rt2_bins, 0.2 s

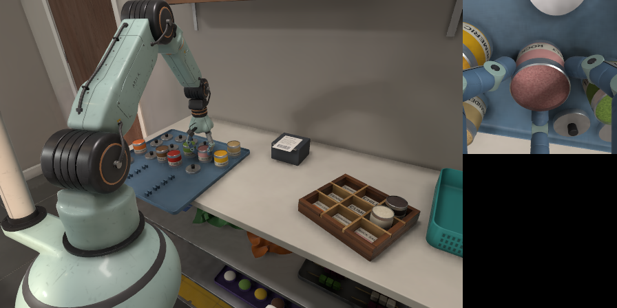R 537 99 57, 1 0 -100, 40 92 0, 50, tips 0 -33 147, 29 17 147, -29 17 147. Base. Camera -316 -475 605, 77 41 -49, 44 -90 -6

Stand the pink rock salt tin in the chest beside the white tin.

0 128 128 134 128 128 128 196 128 140 123 112 118 120 143 120 120 128 128 128
